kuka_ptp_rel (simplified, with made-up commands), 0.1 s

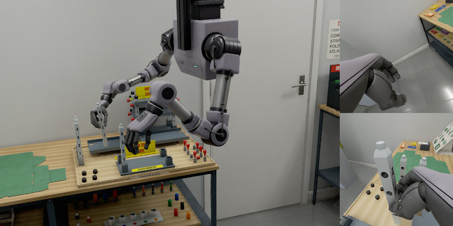R joints -23 54 116 59 -39 39, 410 -366 1055, 2 58 -82, 98 -17 -10, 14, tips 14 30 124, 21 58 126, 5 59 125, -12 43 56, -28 40 51. L joints 13 12 127 11 -102 7, 480 310 1185, 0 0 -100, -100 0 0, 38, tips 15 -21 124, 23 -73 125, 5 -73 125, -13 -74 122, -34 -74 109. Torso joints 661. Base. Camera 978 1534 1738, -43 -85 -31, -88 47 -4

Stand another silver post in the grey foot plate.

R: PTP_REL {A1 -2.04, A2 -3.64, A3 2.36, A4 -4.03, A5 0.16, A6 0.35}
R: GRIP(0.3)
L: GRIP(37.7)
